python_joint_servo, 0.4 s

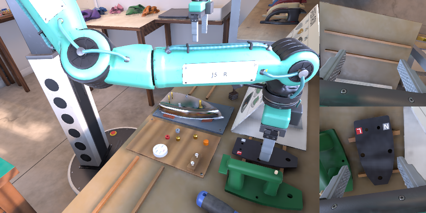R joints 40 29 -30 59 39 -88 26, 683 -401 861, -1 -1 -100, 32 95 -1, 83. L joints 82 23 -105 102 -101 74 -118, 515 43 987, -1 0 -100, 33 94 0, 91. Torso joints 802. Base. Camera 528 -794 1254, -20 79 -58, 98 17 -11
right.servo_j([0.697, 0.498, -0.522, 1.022, 0.685, -1.541, 0.450])
right.gripper.move(0.083)
left.servo_j([1.429, 0.409, -1.833, 1.786, -1.769, 1.294, -2.055])
left.gripper.move(0.091)
torso.move(0.802)
base.move(0.000, 0.000, 0.000)

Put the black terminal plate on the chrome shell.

right.servo_j([0.693, 0.485, -0.526, 0.998, 0.674, -1.518, 0.455])
left.servo_j([1.429, 0.409, -1.833, 1.784, -1.768, 1.294, -2.056])
